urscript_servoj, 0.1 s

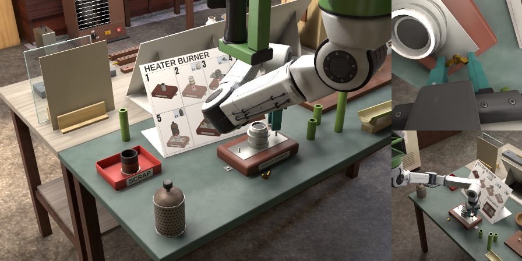R joints -21 53 79 87 -52 -97 -121, 757 -231 89, 0 0 -100, 87 -49 0, 35. Torso joints 496. Base. Camera -251 776 911, 70 -49 -51, -59 -81 -3
servoj([-0.3632, 0.9216, 1.3829, 1.5165, -0.9090, -1.6861, -2.1096])
rq_move(161)
set_torso([0.496])
set_base([0.000, 0.000, 0.0000])

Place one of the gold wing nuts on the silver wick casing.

servoj([-0.3567, 0.9184, 1.3834, 1.5145, -0.9055, -1.6841, -2.1125])
rq_move(183)
set_base([0.000, 0.000, 0.0002])
